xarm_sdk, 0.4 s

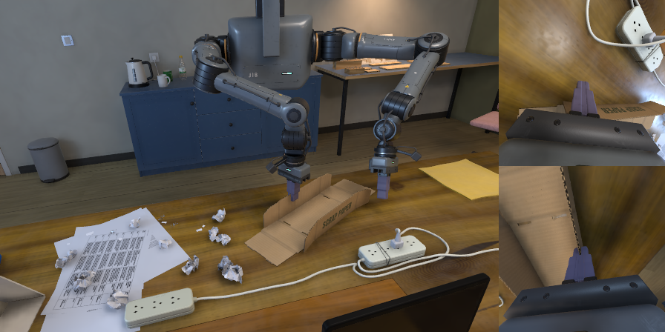R 474 50 61, 0 0 -100, -73 -69 0, 2. L 490 336 66, 36 -6 -93, 65 -69 30, 0. Base. Camera 1355 -56 624, -89 -3 -45, -2 100 -4
right.set_servo_cartesian([474.3, 50.2, 61.1, 179.7, 0.0, -46.5])
right.set_gripper_position(17)
left.set_servo_cartesian([490.0, 335.7, 65.6, 161.8, -12.1, 47.3])
left.set_gripper_position(0)
base.move(0.0, 0.0, 0.0)

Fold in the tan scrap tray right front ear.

right.set_servo_cartesian([474.5, 50.6, 53.1, 180.3, -0.2, -46.6])
right.set_gripper_position(0)
left.set_servo_cartesian([445.7, 297.5, 33.5, 162.1, -1.2, 44.0])
left.set_gripper_position(1)
